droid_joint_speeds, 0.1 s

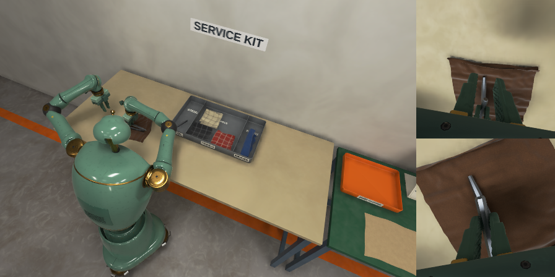R joints 119 -11 -86 72 129 -98 -152, 496 174 65, 2 23 -97, 100 -8 0, 13. L joints 131 67 -85 107 164 -136 3, 481 328 152, -1 -13 -99, 100 -6 0, 23. Torso joints 149. Base. Camera -350 -621 1287, 60 17 -78, 36 -93 7

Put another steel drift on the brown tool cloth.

[-0.16, -0.34, 0.10, -0.19, -0.04, -0.11, -0.49, 0.94, 0.00, 0.00, 0.00, 0.00, 0.00, 0.00, 0.00, 0.79, 0.000, 0.000, 0.000, 0.00]
